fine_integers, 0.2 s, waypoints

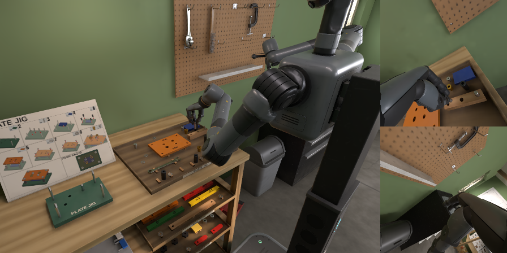R 474 -471 305, -5 -36 -93, 49 -82 29, 96, tips 17 -13 122, 29 106 123, 6 107 125, -18 107 121. L 560 58 102, 0 -1 -100, -98 -21 0, 0, tips 17 -38 123, 24 -52 125, 6 -56 125, -13 -42 57. Base. Camera -226 828 687, 64 -59 -49, -67 -74 1
47417,-47103,30518,27021,6985,-2021,9600,1686,-1275,12192,2906,10601,12348,560,10704,12460,-1797,10684,12107,56018,5837,10175,24380,-19747,65,0,1704,-3810,12302,2391,-5197,12462,560,-5584,12457,-1348,-4204,5666,0,0,0

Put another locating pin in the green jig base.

47400,-46989,30566,27012,6985,-2021,9600,1682,-1267,12195,2905,10593,12351,560,10697,12462,-1797,10676,12109,55695,10651,11461,24627,-19497,-116,21,1796,-4677,12000,2399,-4833,12284,560,-5144,12222,-1325,-4125,5710,1,1,1
